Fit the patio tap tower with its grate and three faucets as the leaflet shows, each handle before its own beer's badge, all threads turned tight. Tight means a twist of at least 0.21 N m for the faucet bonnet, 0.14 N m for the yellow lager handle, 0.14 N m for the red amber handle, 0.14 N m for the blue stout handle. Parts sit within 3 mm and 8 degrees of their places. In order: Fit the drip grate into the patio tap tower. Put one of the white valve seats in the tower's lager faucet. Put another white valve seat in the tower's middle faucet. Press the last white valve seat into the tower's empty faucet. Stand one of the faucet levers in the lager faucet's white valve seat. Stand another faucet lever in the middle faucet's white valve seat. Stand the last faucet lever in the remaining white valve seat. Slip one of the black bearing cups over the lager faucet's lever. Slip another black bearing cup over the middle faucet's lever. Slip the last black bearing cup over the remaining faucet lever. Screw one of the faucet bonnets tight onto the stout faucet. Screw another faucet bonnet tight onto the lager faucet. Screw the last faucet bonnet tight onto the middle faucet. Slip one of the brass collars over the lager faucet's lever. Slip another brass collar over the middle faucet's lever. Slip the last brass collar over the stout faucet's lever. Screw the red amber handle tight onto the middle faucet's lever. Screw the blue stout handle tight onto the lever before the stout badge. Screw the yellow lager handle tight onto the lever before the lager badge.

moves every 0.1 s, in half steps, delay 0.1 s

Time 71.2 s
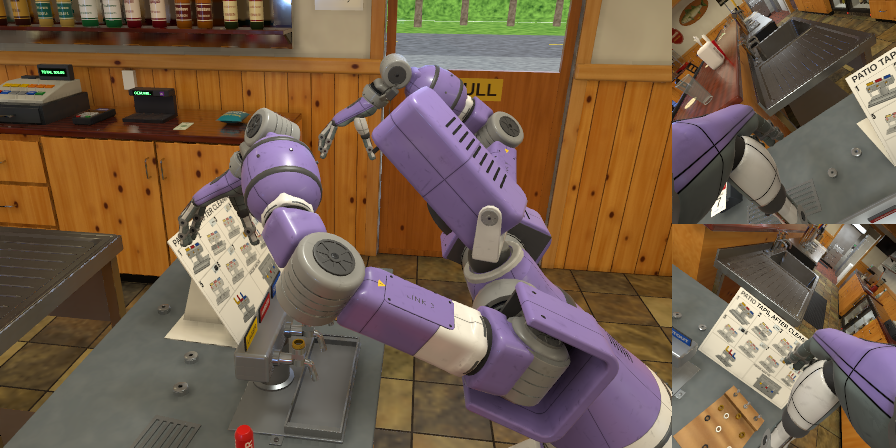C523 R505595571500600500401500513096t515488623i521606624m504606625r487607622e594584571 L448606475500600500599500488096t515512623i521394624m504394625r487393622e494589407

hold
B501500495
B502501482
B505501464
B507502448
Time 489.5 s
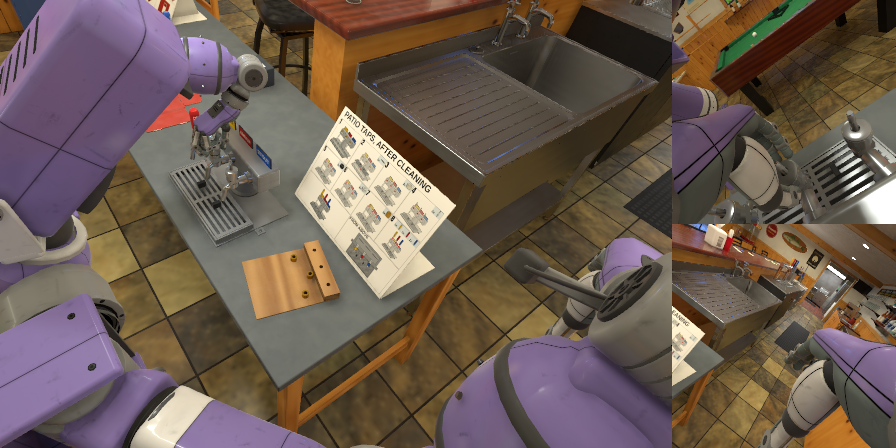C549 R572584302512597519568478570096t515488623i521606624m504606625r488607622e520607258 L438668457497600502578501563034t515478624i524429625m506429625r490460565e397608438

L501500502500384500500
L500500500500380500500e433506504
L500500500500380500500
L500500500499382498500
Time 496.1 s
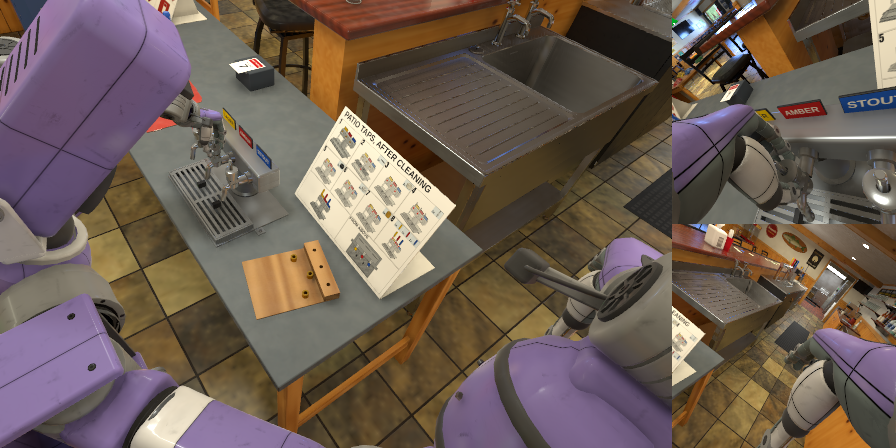C549 R572584302512597519568478570096t515488623i521606624m504606625r488607622e520606258 L438669457503600500462501407023t515475624i524437626m506436625r490458557e352612431

L499500498498596499500
L499500498498590499500
L499500498498588499500
L499500498498590499500
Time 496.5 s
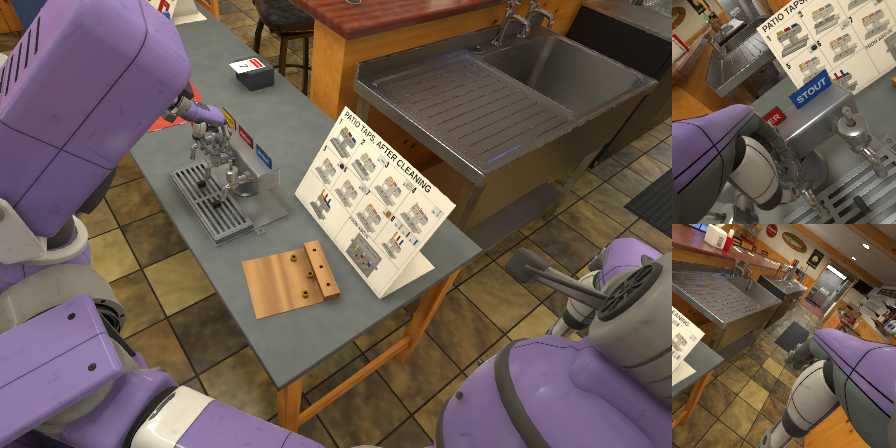C549 R572584302512597519568478570096t515488623i521606624m504606625r488607622e520606258 L438669457501600498411500454023t515474624i524437626m506436625r490458556e344616427

L499500498498592499500
L499500498496596499500
L498502499496604501500
L499500498498616501500e595472544
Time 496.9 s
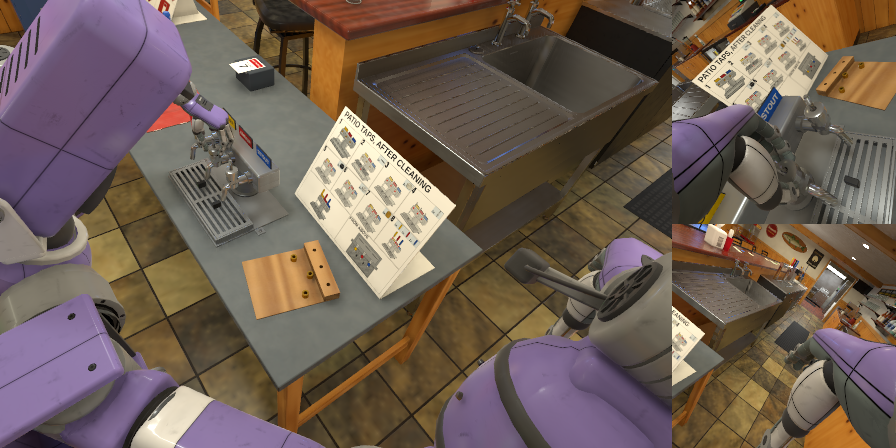C549 R572584302512597519568478570096t515488623i521606624m504606625r488607622e520606258 L438669457500600497400500508023t515474624i524437626m506436625r490458556e350614430

L499500498498620501500
L498500499498622501500
L498500499499622502500e620488520
L498500499501620502500
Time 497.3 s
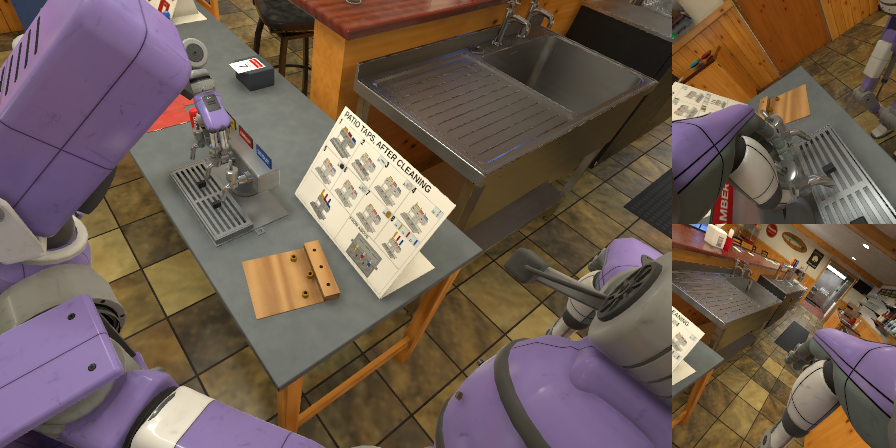C549 R572584302512597519568478570096t515488623i521606624m504606625r488607622e520606258 L438669456498600498445501583023t514474624i524437626m506436625r490458556e371610438

L498500499501622502500e605488504
L498500499501622502500
L498500499501622502500e569484495
L498500501501618502500
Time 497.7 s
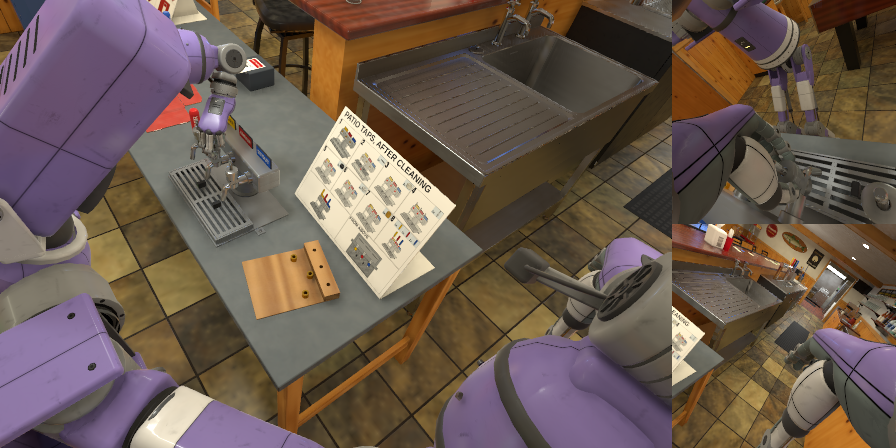C549 R572584302512597519568478570096t515488623i521606624m504606625r488607622e520606258 L438669456496600501527500596023t514475624i524437626m506436625r490458556e392608439

L498498501501608502500e528478494
L500500500500590500500
L500500500500556500500
L500498500500522500500
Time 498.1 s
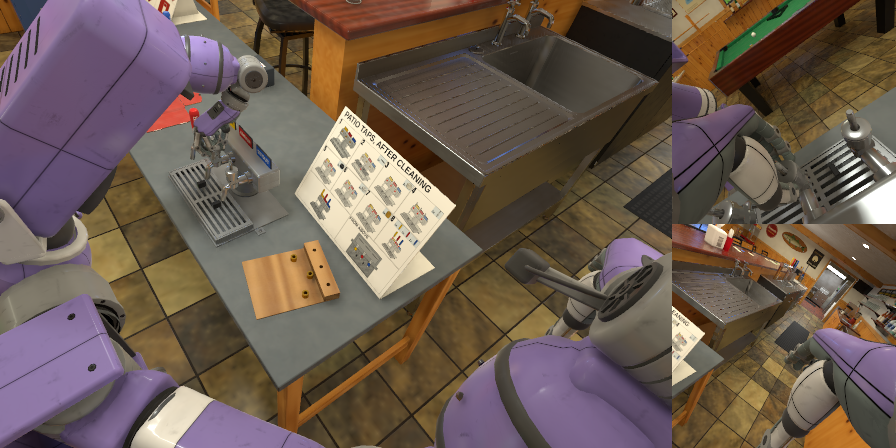C549 R572584302512597519568478570096t515488623i521606624m504606625r488607622e520606258 L437669457497600503586501552023t514475624i524438626m506437625r490458556e398605438

hold
hold
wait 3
L500498500
hold
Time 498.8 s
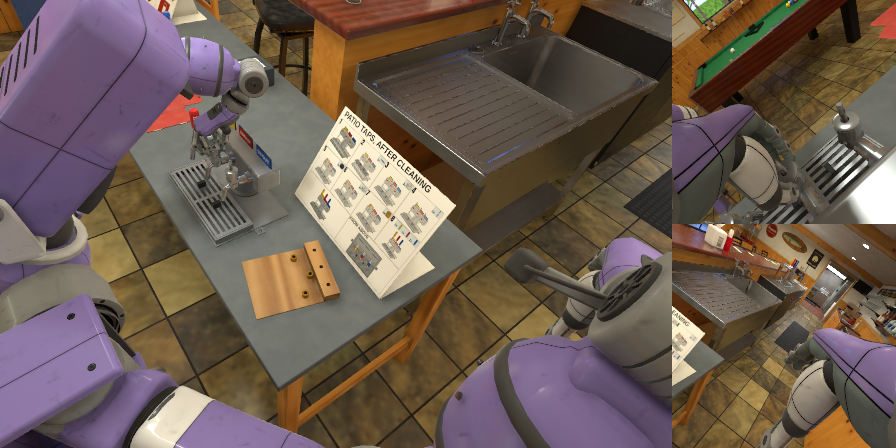C549 R571584302512597519568478570096t515488623i521606624m504606625r488607622e520606258 L437669457498600503590501543025t514476624i524437626m506436625r490457556e398604438

hold
Lt502484496i498509497m500507497r500499500
Lt500497500i500502500m500501500r500499500
Lt500501500i500499500m500499500r500501500
Lt500501500i500499500m500499500r500501500
Lt500501499i500498499m500498499
Lt500502500i500498500m500498500
Lt501504500i500493500m500495500r500501503
Lt501502500i499494500r500501505
Lt501499500i499496500r500502506
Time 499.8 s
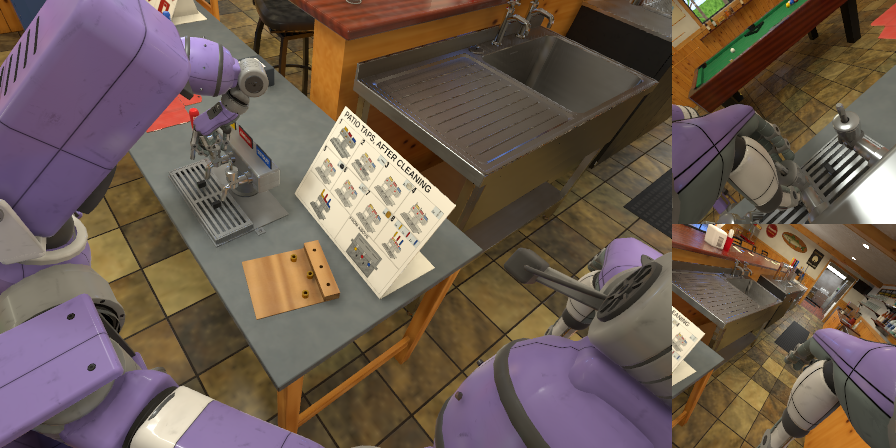C549 R571584302512597519568478570096t515488623i521606624m504606625r488607622e520606258 L437669457498600503590501543032t514479624i525433626m506432625r490458556e398604438

Lt500497500r500501506
L500500500500484500500r500500505
L500500500500440500500i500501500
L500500500500400500500e488518503
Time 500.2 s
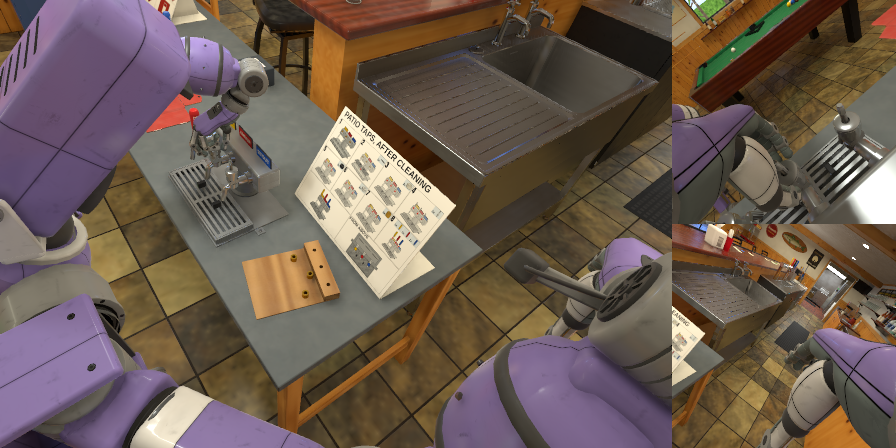C549 R571584302512597519568478570096t515488623i521606624m504606625r488607622e520606258 L437669457498600503589501546034t515478624i524429626m506429625r490460564e398604438

L500502500500382500500r500500501
L500502500500378500500e454508505
L500500500499378498500
L501498502499378498500
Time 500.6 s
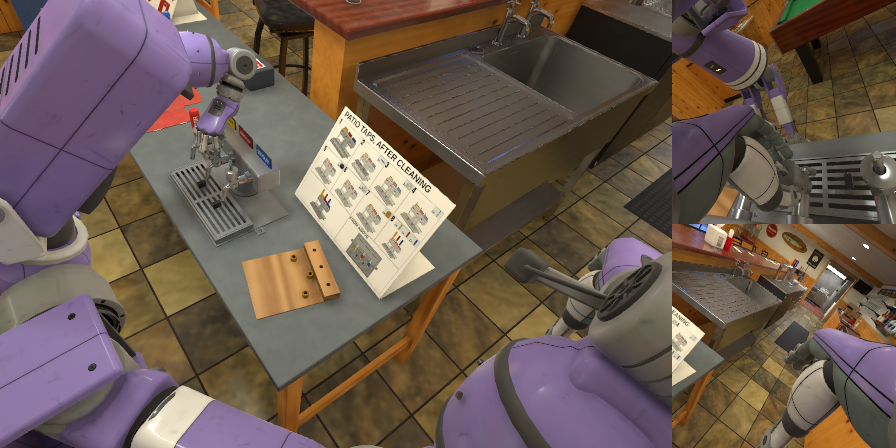C549 R572584302512597519568478570096t515488623i521606624m504606625r488607622e520607258 L438669456495600501533500594034t515478624i524429626m506429625r490460566e393608439

L501500502499378498500e395504496
L501500502499380498500
L500500500499380498500
L500500500499380498500
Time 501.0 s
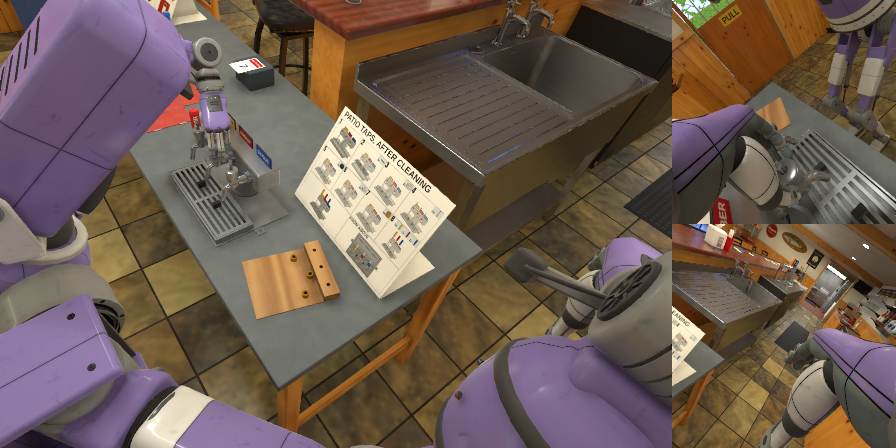C549 R571584302512597519568478570096t515488623i521606624m504606625r488607622e520606258 L438669457496600498450500587034t515478624i524429626m506429625r490460566e374609438

L500500500501382498500
L500498500501386498500
L502498499501396498500
L502498499501404498500
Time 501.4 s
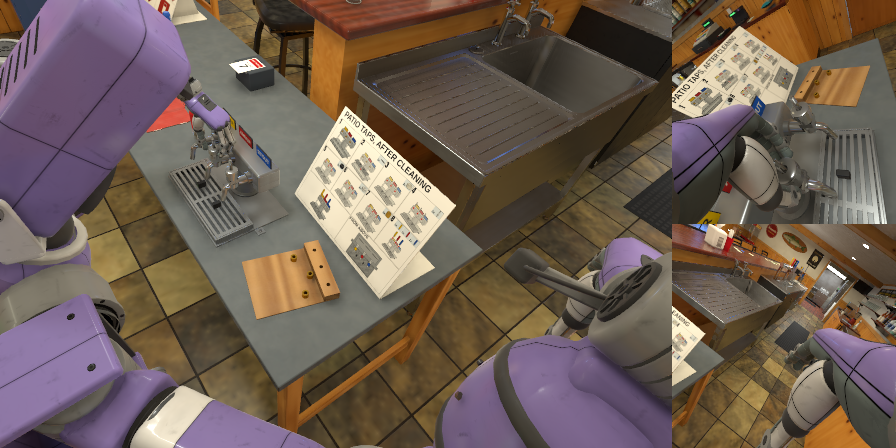C549 R571584302512597519568478570096t515488623i521606624m504606625r488607622e520606258 L438669457498600496403499522034t515478624i524429626m506429625r490460566e352613431

L502498499501408498500
L499498498501412498500
L499500498501412498500
L500500500502406499500
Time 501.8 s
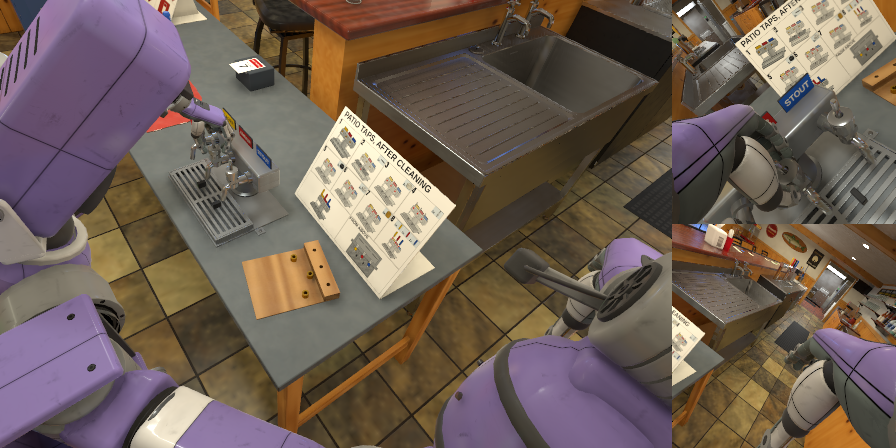C549 R571584302512597519568478570096t515488623i521606624m504606625r488607622e520606258 L438669457501600497409500458034t515478624i524429626m506429625r490460566e344616426

L500500500500402500500
L502498501500396500500e557476534
L502500499500388500500e583464543
L500500500502380501500
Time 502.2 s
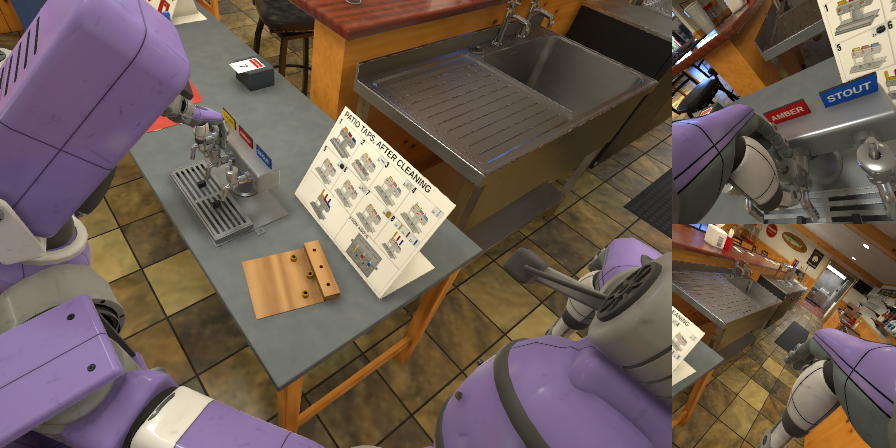C549 R571584302512597519568478570096t515488623i521606624m504606625r488607622e520606258 L438669457504600498455500411034t515478624i524429626m506429625r490460566e349614430

R502502499 L498502501501378502500
L500502500501380502500
L499500498499376502500
L499500498499378504500
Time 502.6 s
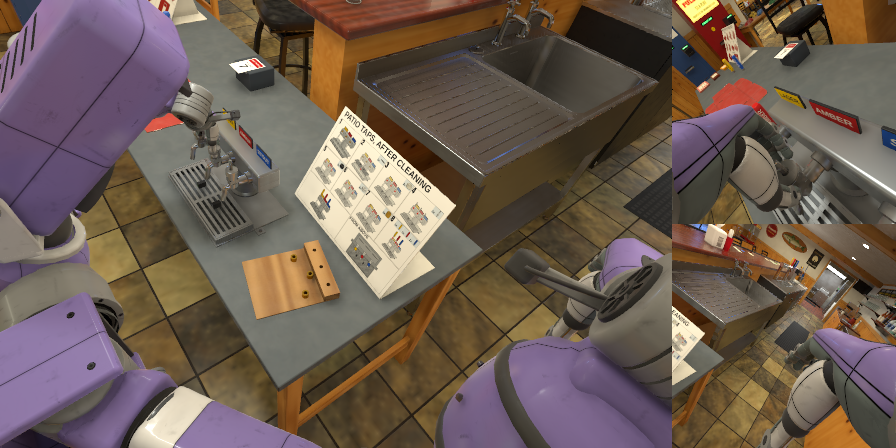C549 R572584302512597519568478570096t515488623i521606624m504606625r488607622e519606257 L438669457505600502537500407034t515478624i524429626m506429625r490460566e370609437

L499502496499380504500
L499502496499396502500
L499500498499434502500
L500498500501466502500
